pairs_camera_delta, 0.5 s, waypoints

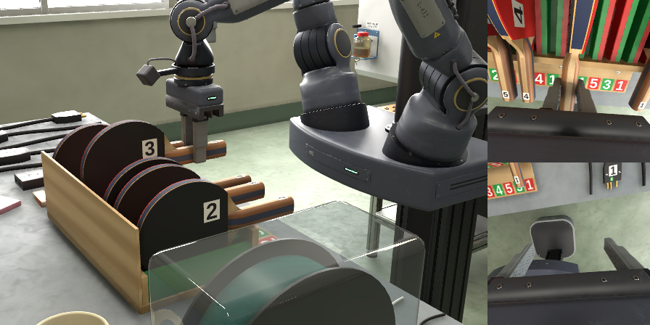R -98 -271 1299, -1 94 33, -52 -28 81, 110. L -83 -16 1053, -1 95 33, -57 -27 77, 23. Camera 460, 1 -95 -33

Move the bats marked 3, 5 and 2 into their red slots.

R: position x=+0 y=+0 z=+0 rotation rx=+0.0 ry=+0.0 rz=+0.1 | L: position x=+0 y=+38 z=+12 rotation rx=-0.2 ry=+0.0 rz=+0.2 grip=-22
